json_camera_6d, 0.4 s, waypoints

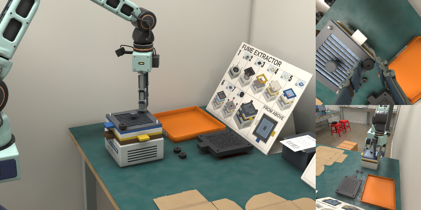R -48 -9 1719, -1 92 39, 11 -38 92, 35. Base. Camera 806, 1 -92 -38
{"arm": {"position": [-0.048, -0.009, 1.719], "rotation": [-0.994, -0.047, 0.096, 0.107, -0.384, 0.917], "gripper": 0.035}, "base": [0.000, 0.000, 0.000]}

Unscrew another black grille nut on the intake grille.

{"arm": {"position": [-0.048, -0.009, 1.720], "rotation": [-0.534, -0.328, 0.779, 0.845, -0.200, 0.495], "gripper": 0.035}, "base": [0.000, 0.000, 0.000]}
